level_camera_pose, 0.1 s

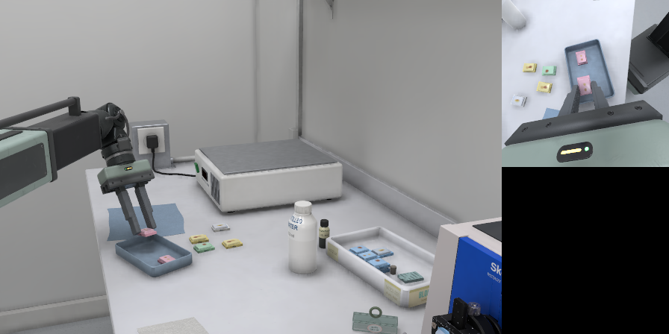R -242 477 1175, 34 84 -41, -76 -1 -64, 27. Camera 532, 0 28 96, 100 1 0
R439619544534584459424499436027

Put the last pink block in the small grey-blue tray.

R440620544533585460424499436023
